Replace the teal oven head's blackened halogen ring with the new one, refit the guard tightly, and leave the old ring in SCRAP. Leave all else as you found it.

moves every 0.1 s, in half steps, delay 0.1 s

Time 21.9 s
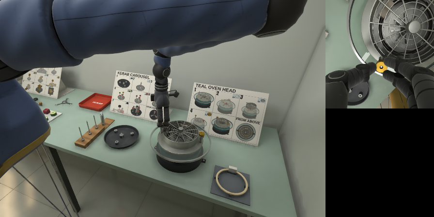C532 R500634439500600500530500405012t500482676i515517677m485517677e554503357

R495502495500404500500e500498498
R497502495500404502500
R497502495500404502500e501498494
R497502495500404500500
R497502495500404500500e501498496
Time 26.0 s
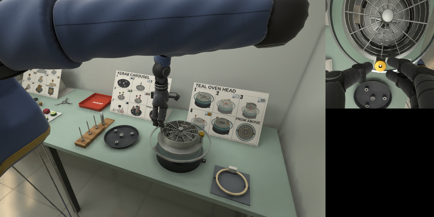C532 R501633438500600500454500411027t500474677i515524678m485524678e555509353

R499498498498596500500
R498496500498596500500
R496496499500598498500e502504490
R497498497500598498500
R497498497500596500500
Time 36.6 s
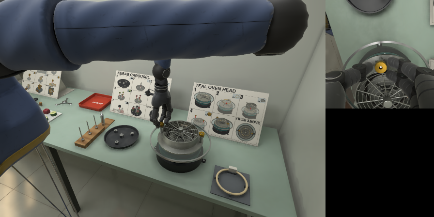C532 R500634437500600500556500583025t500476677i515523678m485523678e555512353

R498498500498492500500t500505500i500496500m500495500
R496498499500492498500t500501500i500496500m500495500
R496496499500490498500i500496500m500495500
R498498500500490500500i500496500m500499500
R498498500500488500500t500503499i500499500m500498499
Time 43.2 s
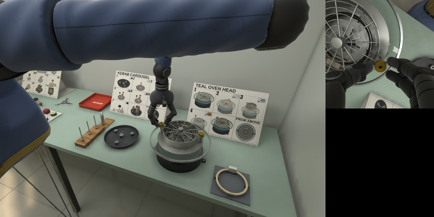C532 R501633438500600500400500508026t500475677i515524678m485524678e555510353

R497496497500598498500
R497496497500596498500
R497498497498596500500e502506492
R497498497498596500500
R496498499500598500500e499504494
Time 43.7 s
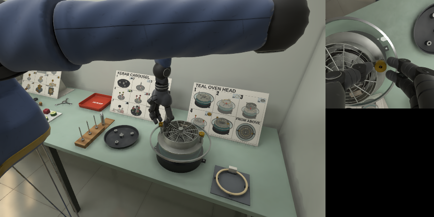C532 R501633438500600500444500583026t500475677i515524678m485524678e555510353

R494500499500596500500
R494500499500596500500
R497500497499598498500e500508498
R496500499499594498500
R496498501500580500500e502500492
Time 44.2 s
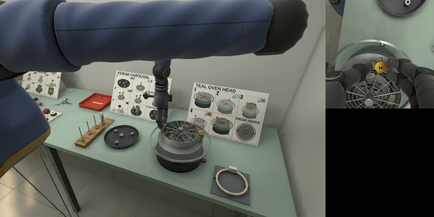C532 R501634437500600500522500598026t500475677i515524678m485524678e555512353

R496500499500562500500
R497498497500534500500
hold
R496496499
hold
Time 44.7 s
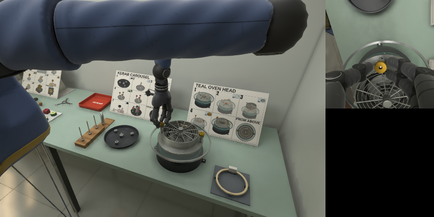C532 R500634437500600500556500583026t500475677i515524678m485524678e555512353

Rt500505500i500495500m500496500
R498498500500496498500m500495500
R498498500502492499500t500505500i500494500
R496498499502492500500t500501500i500494500m500495500
R496496499500492500500i500494500m500495500
R498496500500490500500i500498500m500499500
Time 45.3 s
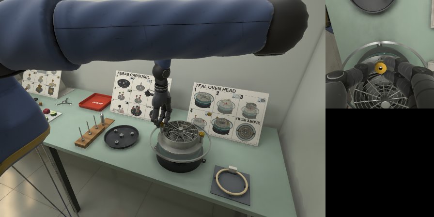C532 R500634438500600501552500586017t500478677i515517679m485519678e555512352

R498498500500490500500t500506498i500497498m500498499
R497498497500488500500t500510496i500495497m500496498
R497498497500484498500t500512496i500493497m500494498
R498498500500474498500t500509497i500494498m500496498
R498498500500458500500
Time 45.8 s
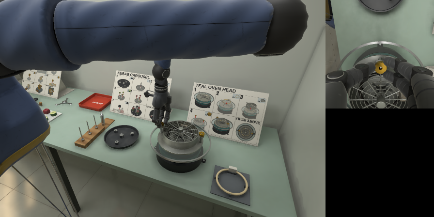C532 R500634437500600500537499593014t500480676i515517678m485518678e555512353

R498498500500434500500m500495498e502496492
R500498500500416500500t500509497i500493498m500494498
R500498500500408500500t500510496i500492497m500493498
R498498500500406500500t500511496e499500498
R500498500500404500500
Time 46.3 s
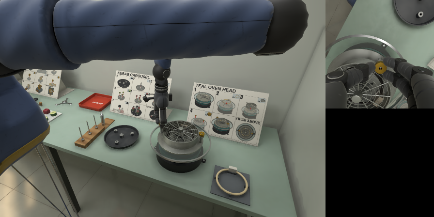C532 R501634437500600500473500596014t500480676i515516678m485517677e555512353

R500498502500404500500e501496496
R498498501500406500500
R498498501500406500500
R498498501500406500500e501498496
R498498501502406500500
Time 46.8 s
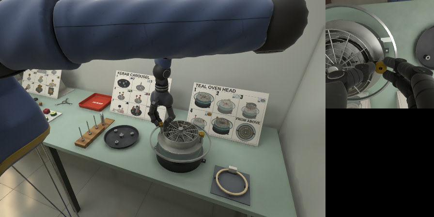C532 R501634438500600500405500532014t500480676i515516678m485517677e555510353

R497498503502406500500e498496500
R496498501500406500500
R495498503500406500500
R495498503500404500500e500500500
R496498501502404500500
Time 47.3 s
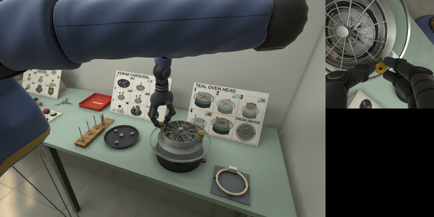C532 R501634438500600500415500448014t500480676i515517678m485517678e555509354

R496498501502406500500e498496500
R494498501500406500500
R494498501500406500500
R494498501500406500500e500500498
R494498499502406500500
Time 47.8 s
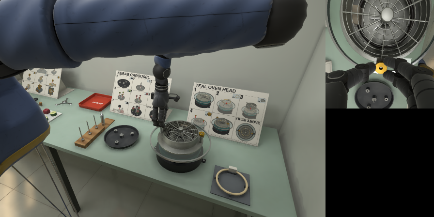C532 R501634438500600500477500403014t500481676i515517678m485518678e555508355

R494498499502406500500e499496496
R495498497500406500500
R494498499500406500500
R496498499500406500500e501500494
R497498497502406500500
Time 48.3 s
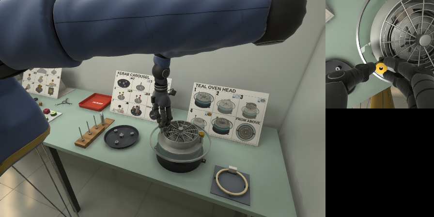C532 R500634438500600500560500420014t500481676i515517678m485518678e555507356

R497498497502406500500e500496492
R497498497500406500500
R497498497500408500500
R497498497500418500500
R497498497500430500500e499500496
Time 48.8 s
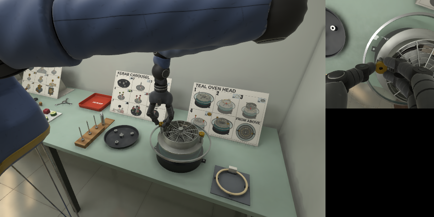C532 R500634438500600500600500500014t500481676i515517678m485518678e555506356

R497494497500450500500
R496488499500470500500
R496482499500486500500
R498478500t500508497
R498482500t500506498i500494498m500494498
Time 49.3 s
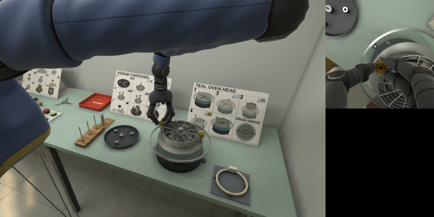C532 R500632438500600500596500526014t500481676i515517678m485518678e555505355

hold
hold
hold
R494480507500516500500
R489468520500534500500e496484516
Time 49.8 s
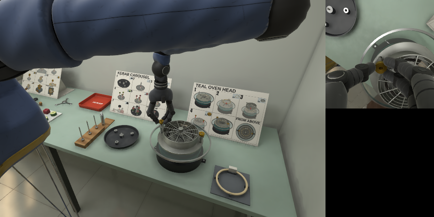C532 R500630439500600501598500522014t500480677i515517678m485518678e554504355

R480474549500550500500t500507498e492478552
R469490577498560500500t500508497i500493498m500493497
R463502596498570500500t500510496i500492497
R463510604500576500500m500492497
R465528594500580498500e476512601
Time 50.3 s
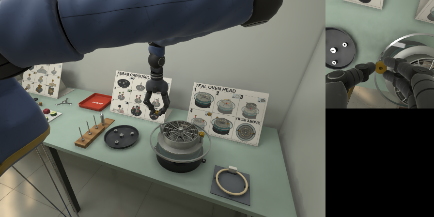C532 R493628459500600499594500465014t500480676i515517678m485518677e550500379

R469546579502584499500i500492497e474524590
R476568556502586499500e482544566
R483588535502584500500e489564545
R492602517502580500500e493570531
R497608505502576499500
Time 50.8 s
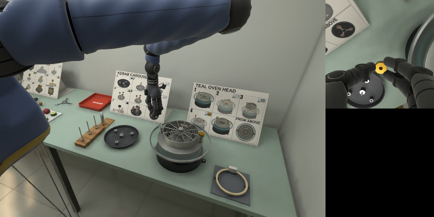C532 R488645474500600499549499413014t500480676i515517678m485517677e546508396

R499602498502568499500
R498590493502560499500
R499572496502550499500
R499558496502540499500
R499542498502528499500e498530501
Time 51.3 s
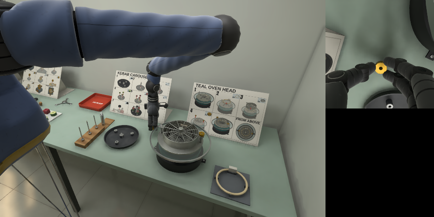C532 R488671474500600499492499400014t500480676i515517678m485518677e544528401

R499530498502520500500e498520501
R497514497500510500500
hold
hold
R497498497500500500500t500507498i500494498m500494498
R496496499t500502499i500498499m500498499
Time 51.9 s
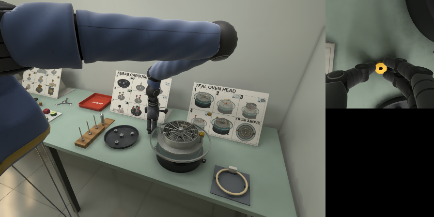C532 R488675474500600500482500402014t500480676i515517678m485518677e543530402

Rt500499500i500501500m500501500
R498492500500502500500t500498500i500502500m500502500
R498476500500518500500t500497500i500503500m500503500
R496454499500538500500t500496500i500504500m500504500
R497432497500558500500t500495500i500506500m500505500
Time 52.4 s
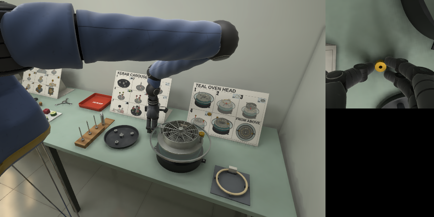C532 R488671474500600500469500405021t500476676i515520678m485521678e544528400

R499416498499572498500t500497500
R499402498499582498500m500503500e511462478
R496398499498586500500i500502500
R498398500498588500500
R500398500498588500500e509462478
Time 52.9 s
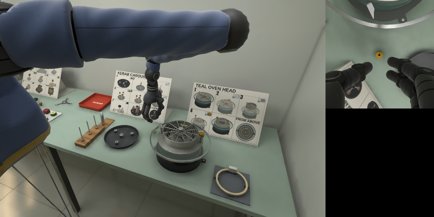C532 R488646474500600501412500452029t500474676i515525678m485525678e547520393

R506402493498590500500
R514414485498592500500
R527432472498594500500
R542448461498594500500e517486438
R556468448498592500500e521490421
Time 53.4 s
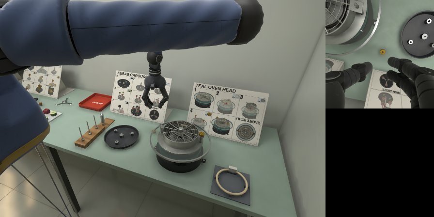C532 R494626468500600501406500534029t500474676i515526678m485525678e551513381

R566484438498594500500
R574494429498594500500
R576494430498592500500
R575498427498592500500
R574498429498592500500e508506397
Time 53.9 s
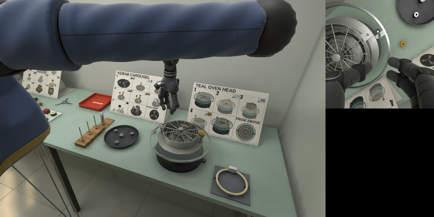C532 R514624450499600500466499594029t500474676i515526678m485525678e555515353

R574496429499592498500
R576496430499594498500
R577498428500594500500
R576496430500592500500
R572498433499586498500
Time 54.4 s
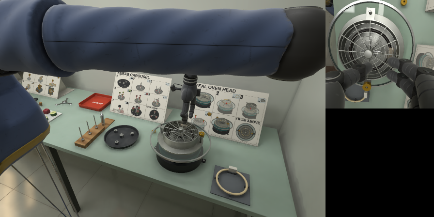C532 R535624431499600501549500587029t500474676i515526678m485525678e554517327

R563502441499578498500
R550518452499562498500
R533536467500544500500
R516540483500524500500
R504536491500510498500
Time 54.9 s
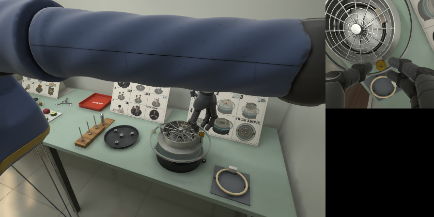C532 R548631420499600500585501552029t500474676i515526678m485525678e552519315

R499520498500502498500
hold
hold
hold
hold
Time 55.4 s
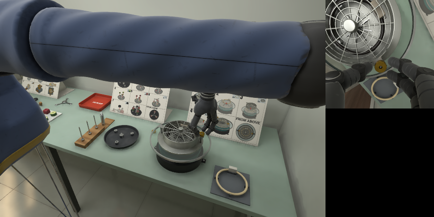C532 R548634419500600500586500551029t500474676i515526678m485525678e552520315

R496498499500496500500t500505500i500495500m500496500
R496498499500492500500
R498498500500490500500i500495500m500496500
R498496500500492500500t500504500i500495500m500496500
R496496499500492498500t500501500i500495500m500496500
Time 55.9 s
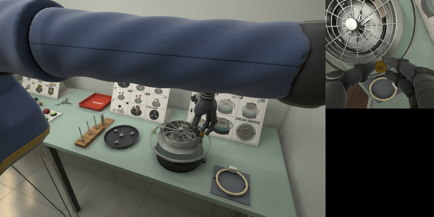C532 R548634419500600500583500556019t500478677i515520678m485521678e552520315

R496496499500490498500t500499500i500495500m500496500
R498496500500490500500t500499500i500495500m500496500
R498498500500490500500t500501500i500499500m500501500
R496498499500488500500t500506498i500497498m500497499
R497498497500484500500t500512496i500493497m500494498
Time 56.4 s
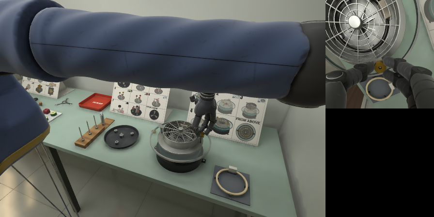C532 R548634420500600500577500564016t500478677i515516678m485518678e552520315

R497498497500474500500t500514495i500490496m500490497
R499498498500458500500
R499498498500434500500t500513495i500490496m500490496
R499498498500416500500t500511496i500491497m500492497
R500498498500408500500t500513495i500490496m500491496
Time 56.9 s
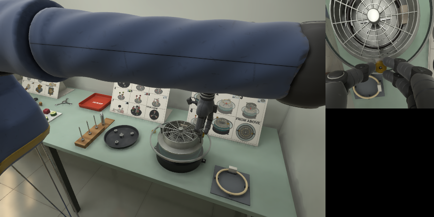C532 R548634419500600500538500593013t500480676i515515677m485517677e552520315

R500498500500406500500
R500498500502404500500m500491497
R500498500502404500500
R500498500500406500500
R500498502500406500500
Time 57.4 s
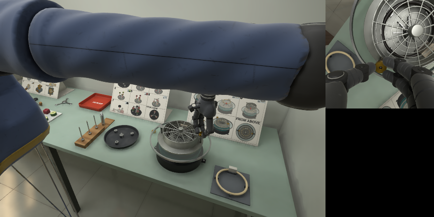C532 R548634419500600500453500588013t500480676i515515677m485517677e552521315

R500498502502404500500
R498498501502404500500
R498498501500406498500
R498500501500406498500
R497498503502406500500
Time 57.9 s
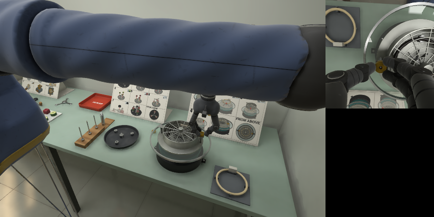C532 R549634419500600500402500520013t500480676i515515677m485517677e552521316

R497498503502404500500
R495498503500404500500
R495498503500406500500
R495500503500406500500
R495500503502406500500
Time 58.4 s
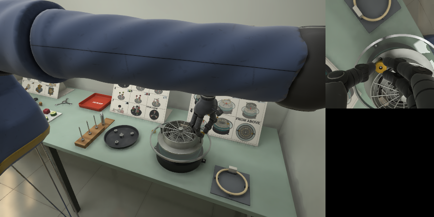C532 R549634420500600500423500437013t500480676i515515677m485517677e552521316

R494498501502406500500
R494498501502404500500
R494500501500404500500
R494500501500406500500
R494500501500404500500
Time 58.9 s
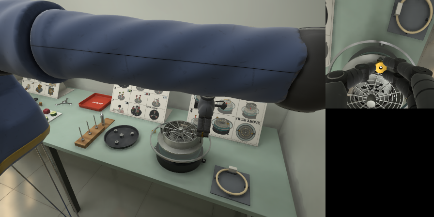C532 R548634420500600500499500400013t500481676i515516677m485517678e552522316

R494498499500404500500
R494500499500406500500
R494500499500406502500
R494500499500404502500
R495500497502406500500
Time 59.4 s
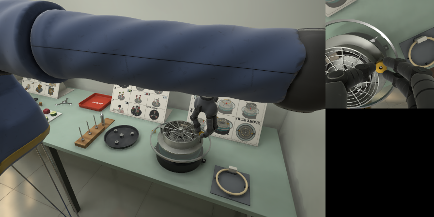C532 R548634420500600500577500436013t500481676i515515677m485517678e552522316

R495500497502420500500
R497500497500440500500
R496500499500466500500
R496500499
Ri500491497m500490496
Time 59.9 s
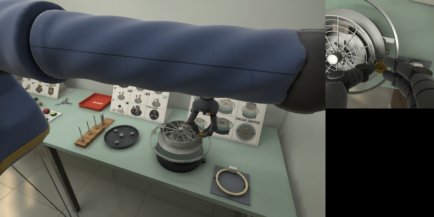C532 R548634420500600500597500477013t500481676i515515677m485517678e552522315

hold
R496496499500500500500
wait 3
R496498499500508500500t500510496i500492497m500492497
R496500499500520500500t500504499i500497499m500496499
R496498499500540500500t500499500i500501500m500501500
R498494500500558500500t500498500i500502500m500501500
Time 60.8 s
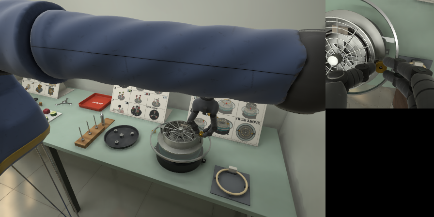C532 R548634420500600500594500467014t500480676i515516678m485518678e552522315

R498492500498576500500t500497500i500503500m500502500
R498492500498590500500t500496500i500504500m500503500
R496494499500598498500t500497500
R498494500500598498500t500499500i500504500m500503500
R498496500500596500500t500499500i500503500
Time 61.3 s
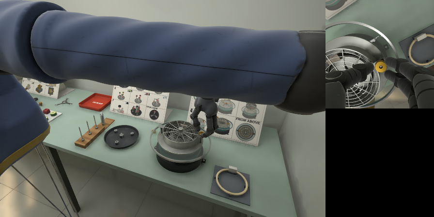C532 R548633420500600500544500410022t500476676i515521678m485522678e552523315

R498496500498598500500i500503500m500502500
R500496500498598500500
R500496500500598500500
R499498498500596500500
R497496497499596498500e502496500
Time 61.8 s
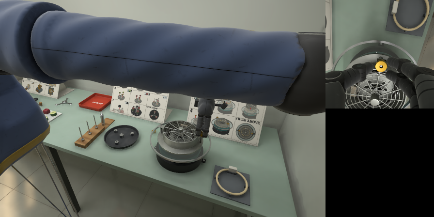C532 R549633420499600500457500410026t500475676i515524678m485524678e552523315

R497496497499598498500
R498496500500598500500
R499498496500598500500
R499496496498598500500
R497496497498596500500
